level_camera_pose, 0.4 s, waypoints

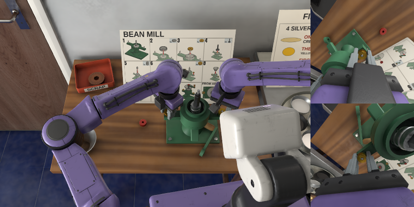R 210 852 507, 0 100 -1, -88 0 47, 26. L 20 852 508, 0 100 0, -65 0 76, 26. Base. Camera 979, -2 84 54, 100 3 0
R553713377500600499412500547026 L505713377500600500435500576026 B500500500

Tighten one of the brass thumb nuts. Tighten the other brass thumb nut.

R553713377501600499441501581044 L505713377500600500475500597043
